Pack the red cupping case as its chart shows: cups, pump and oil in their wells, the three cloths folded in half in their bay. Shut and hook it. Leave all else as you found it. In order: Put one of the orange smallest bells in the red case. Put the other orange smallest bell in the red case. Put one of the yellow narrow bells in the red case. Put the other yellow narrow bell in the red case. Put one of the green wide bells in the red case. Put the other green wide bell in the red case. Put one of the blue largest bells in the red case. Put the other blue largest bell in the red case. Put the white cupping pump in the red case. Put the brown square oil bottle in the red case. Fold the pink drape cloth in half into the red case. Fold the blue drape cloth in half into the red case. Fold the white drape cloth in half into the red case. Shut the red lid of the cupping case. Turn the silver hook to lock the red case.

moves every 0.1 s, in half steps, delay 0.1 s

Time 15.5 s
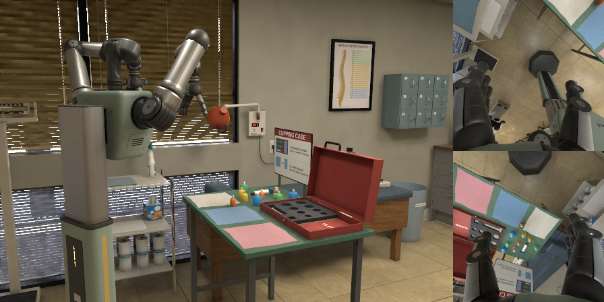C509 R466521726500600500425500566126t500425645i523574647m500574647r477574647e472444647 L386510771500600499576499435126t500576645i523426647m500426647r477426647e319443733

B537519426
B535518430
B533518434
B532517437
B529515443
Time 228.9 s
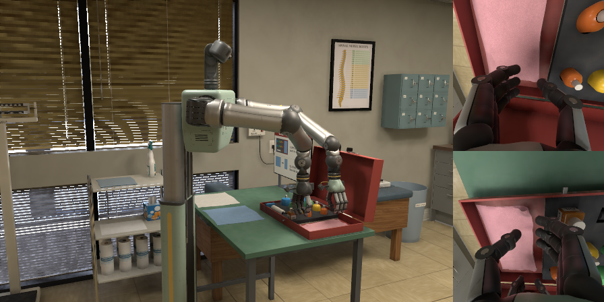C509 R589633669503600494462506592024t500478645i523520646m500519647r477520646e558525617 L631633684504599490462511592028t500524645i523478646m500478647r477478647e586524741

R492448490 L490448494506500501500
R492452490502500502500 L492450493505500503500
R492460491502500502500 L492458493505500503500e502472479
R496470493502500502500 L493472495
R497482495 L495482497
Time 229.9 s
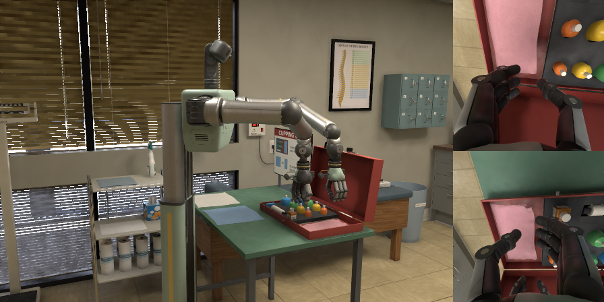C509 R588619667501600497462503592024t500478645i523520646m500519647r477520646e558516609 L629619683502600496462505592028t500524645i523478646m500478647r477478647e587514739

B494501502
B483504507
B471506511
B461509515
B452511519
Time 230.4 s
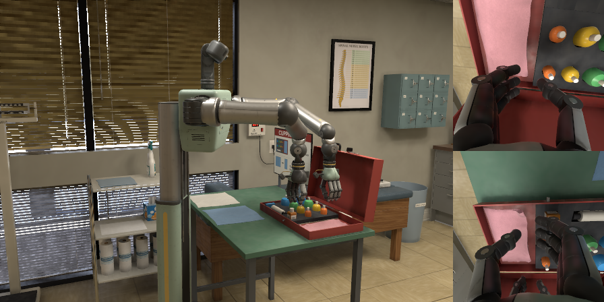C509 R578619675501600497459503591024t500478645i523520646m500519647r477520646e550516617 L619619693502600496459504591028t500524645i523478646m500478647r477478647e575513748

B444512522
B439512524
B438512524
B438513524
B440512524
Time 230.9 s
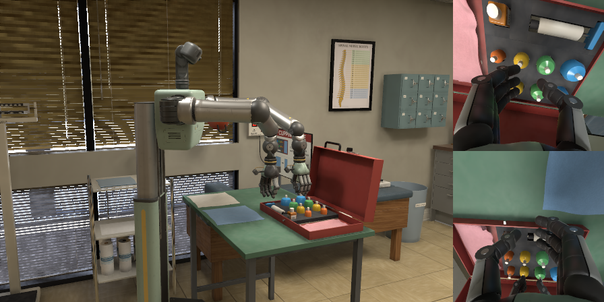C509 R547619699502600497451504587024t500478645i523520646m500519647r477520646e525516638 L587619720503600496451505587028t500524645i523478646m500478647r477478647e538514770

B446511522
B452510519
B460509515
B471506511
B484504507
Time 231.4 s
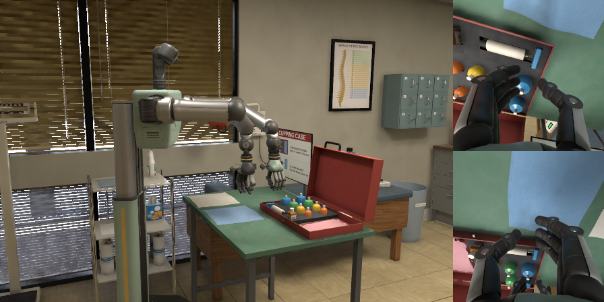C509 R523619714502600497445504584024t500478645i523520646m500519647r477520646e506516652 L561619738503600496446505584028t500524645i523478646m500478647r477478647e510514784

hold
hold
hold
hold
hold
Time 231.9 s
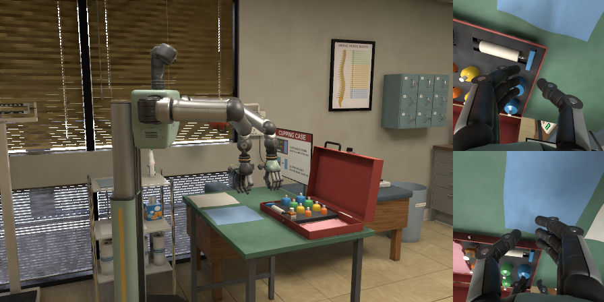C509 R524620715502600497445503583024t500478645i523520646m500520647r477520646e505516653 L561620739502600496445504584028t500524645i523478646m500478647r477478647e509514786

hold
hold
hold
R489500498500502500500t500499500i500501500m500501500r500501500 L491500496500502500500m500499500
R477500497500504500500t500496500i500504500m500505500r500504500e502496498 L478500492500504500500t500504500i500496500m500496500r500496500
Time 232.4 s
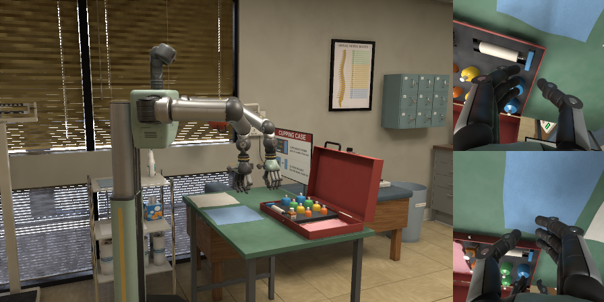C509 R522619715502600497446504584024t500478645i523520646m500520647r477520647e505516653 L560619739503600496446505584028t500524645i523478646m500478647r477478647e508514786

R461500498502506500500t500492500i500508500m500508500r500508500e501490494 L465500489502506500500t500507500i500493500m500492500r500493500
R448500497502508502500t500489500i500510500m500511500r500510500e500494490 L453500483502510502500t500510500i500490500m500490500r500490500
R438502497502512502500t500488500i500512500m500512500r500511500 L444502479502512502500t500512500i500489500m500489500r500489500
R431508494502514502500t500488500i500512500m500512500r500512500 L438508477502514502500t500513500i500488500m500489500r500488500
R428508497502514502500t500488500i500512500m500512500r500512500 L434510477503514503500t500513500i500488500m500488500r500488500
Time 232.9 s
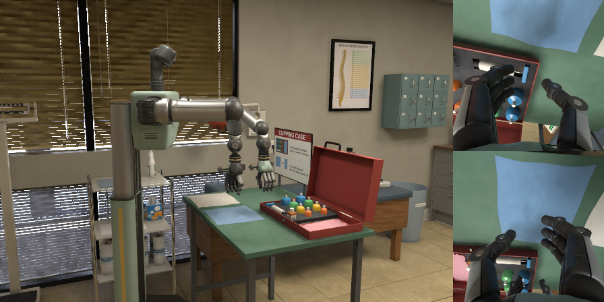C509 R508620715501600499454502589051t500466645i523534647m500534647r477533647e505516650 L547620734502600498454503589053t500536645i523465646m500465647r477465647e508514789

R428510497502512502500t500487500i500512500m500512500r500512500 L436512477505512503500t500513500i500488500m500488500r500488500
R436518496500510502500t500487500i500512500m500512500r500512500 L442518480502510502500t500513500i500488500m500488500r500488500
R445528493500508502500t500487500i500512500m500512500r500512500 L449526482500508500500t500513500i500488500m500488500r500488500e504514491
R458534493t500487500i500512500m500512500r500512500 L462534486500504500500t500513500i500488500m500488500r500488500
R470536492500502500500t500489500i500510500m500510500r500510500 L473536489i500491500
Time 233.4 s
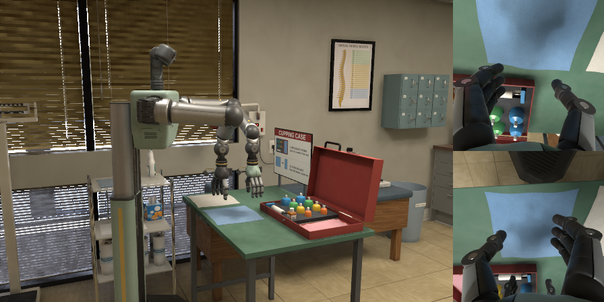C509 R492626714500600500461500592086t500448645i523551647m500552647r477551647e504523649 L533627729500600500462500592089t500554645i523447647m500447647r477447647e508517787

R482532492 L484528493r500495499
R491520496 L491518496
R493510497 L493508497
hold
hold
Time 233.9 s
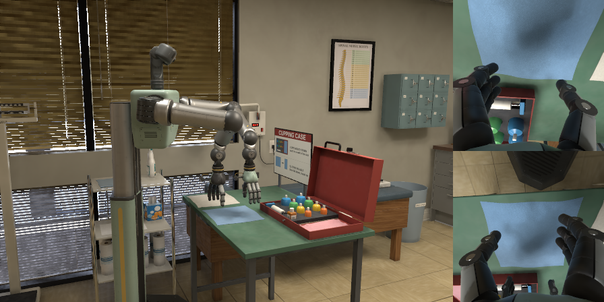C509 R489632713500600500462500592099t500441645i523557647m500558647r477557647e504527649 L531632728500600500462500592099t500559645i523442647m500443647r477442646e508520786

hold
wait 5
R498510500502500500500 L498510500500502500500
R498524502 L496522501
R498536502504500499500 L496532499
R497540503504500501500 L498538498498500498500
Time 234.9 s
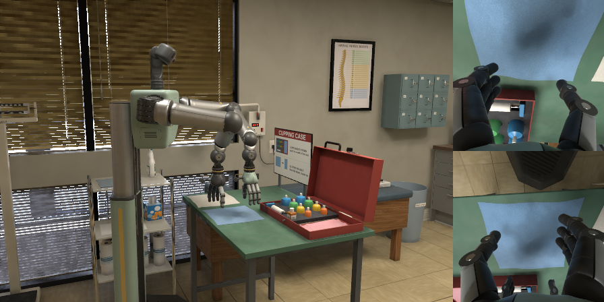C509 R489635713500600501462499592099t500441645i523557647m500558647r477557647e503530649 L531635728500600500463500593099t500559645i523442647m500443647r477442646e508523785

R498540500 L496540499
R498536500 L496534501
R497530503 L498528500
R496528501 L498526500
R498520498 L498520498
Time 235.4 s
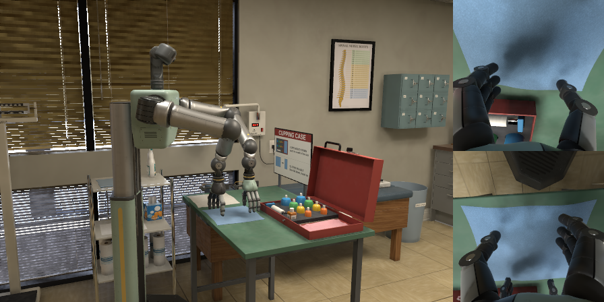C509 R489646714499600502462498592099t500441645i523557647m500558647r477557647e502537650 L530645729501600499462501593099t500559645i523442647m500443647r477442646e507530784

R498512498 L498512498
R498508500 L498508498
R498506500 L498506500
R498506498 L498504500
R498504498 L498504500
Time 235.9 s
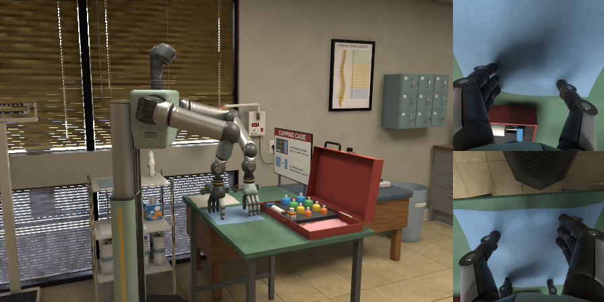C509 R489649714499600502462498592099t500441645i523557647m500558647r477557647e501539650 L530649728501600499463501593099t500559645i523442647m500443647r477442646e507532783

hold
Rt500499500
Lt500500499
hold
hold
R500502500 L498502498m500499499
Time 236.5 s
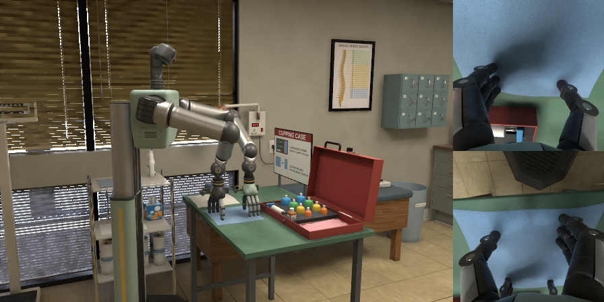C509 R489650714499600502462498592099t500441645i523557647m500558647r477557647e501539650 L531649728501600499463501593099t500560645i523442647m500443647r477442646e507532783

hold
R500502498502502500500
hold
Rt500499500 Lt500500501
hold
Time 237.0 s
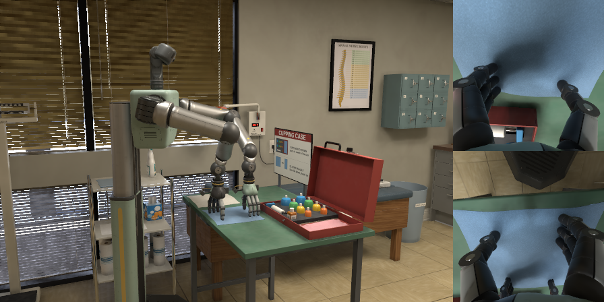C509 R489650714500600502463498593100t500440645i523557647m500558647r477557647e501539650 L531649728501600499463501593101t500560644i523442647m500442646r477442646e507532783

Rt500502500i500499500r500499500 Lt500497501i500501500m500503500r500502500
Rt500505500i500495500m500496500r500496500 Lt500494500i500505500m500507500r500506500
Rt500509500i500492500m500493500r500492500 Lt500490500i500508500m500510500r500509500
Rt500512500i500490500m500490500r500490500 Lt500488500i500512500m500511500r500511500
Ri500489500m500489500r500489500 L496502501t500491500i500513500m500506500r500506500
R497502503t500502501i500499500m500501500r500501500 Lt500502500i500506500m500506500r500506500
